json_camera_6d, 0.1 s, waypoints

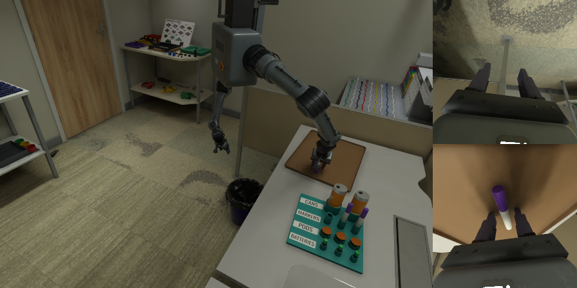R 548 110 1387, 15 51 84, -91 -26 33, 41. L 66 49 1986, 28 52 81, -77 -38 51, 60. Base. Camera 1581, 4 -83 -56
{"right": {"position": [0.548, 0.110, 1.387], "rotation": [-0.390, 0.817, -0.426, -0.908, -0.264, 0.325], "gripper": 0.041}, "left": {"position": [0.066, 0.049, 1.986], "rotation": [-0.568, 0.769, -0.294, -0.774, -0.378, 0.508], "gripper": 0.060}, "base": [0.000, 0.000, 0.000]}

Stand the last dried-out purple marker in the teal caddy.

{"right": {"position": [0.548, 0.110, 1.386], "rotation": [-0.384, 0.818, -0.429, -0.910, -0.257, 0.324], "gripper": 0.034}, "left": {"position": [0.066, 0.050, 1.986], "rotation": [-0.566, 0.772, -0.290, -0.774, -0.376, 0.509], "gripper": 0.060}, "base": [0.000, 0.000, 0.000]}
